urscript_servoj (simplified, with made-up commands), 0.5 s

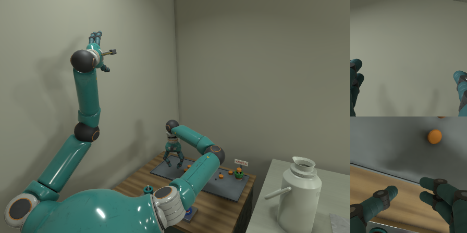R joints 117 73 -63 88 -83 102 -33, 584 -264 97, -1 1 -100, -22 -97 0, 31, tips 0 -24 146, 12 24 147, -12 23 147. L joints 164 5 1 73 156 109 -162, 461 9 731, 100 2 8, 8 -12 -99, 126, tips 0 75 145, 12 -74 147, -12 -74 147. Torso joints 248. Base. Camera -484 -263 756, 94 -2 -33, -3 -100 -5
right: servoj([2.0454, 1.2773, -1.0998, 1.5445, -1.4533, 1.7719, -0.5825])
right: rq_move(193)
right: set_thumb([0.000, -0.024, 0.146])
right: set_index([0.012, 0.024, 0.147])
right: set_middle([-0.012, 0.023, 0.147])
left: servoj([2.8595, 0.0922, 0.0237, 1.2828, 2.7280, 1.8967, -2.8214])
left: rq_move(0)
left: set_thumb([0.000, 0.075, 0.145])
left: set_index([0.012, -0.074, 0.147])
left: set_middle([-0.012, -0.074, 0.147])
set_torso([0.248])
set_base([0.000, 0.000, 0.0000])

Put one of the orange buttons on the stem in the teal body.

right: servoj([2.0521, 1.1299, -1.1475, 0.9853, -1.5850, 1.7310, -1.0184])
right: rq_move(192)
right: set_thumb([0.000, -0.025, 0.145])
right: set_middle([-0.012, 0.024, 0.147])
set_base([0.000, 0.000, 0.0001])
